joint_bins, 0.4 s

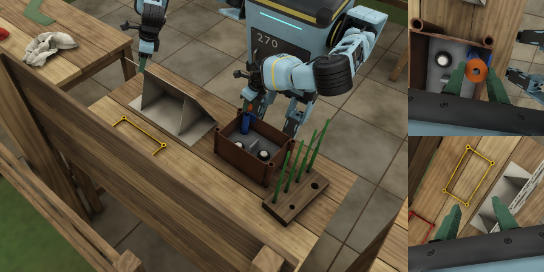R joints 124 56 -104 105 -96 92 -87, 495 -350 393, 21 -23 -95, -71 -70 1, 53. L joints 118 12 -120 127 81 -50 23, 270 1 225, -2 -19 -98, -100 4 1, 35. Torso joints 494. Base. Camera 1146 498 1195, -50 -42 -76, -64 77 0

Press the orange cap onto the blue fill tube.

128 128 128 128 128 128 128 122 112 123 116 121 103 133 137 0 128 128 128 128
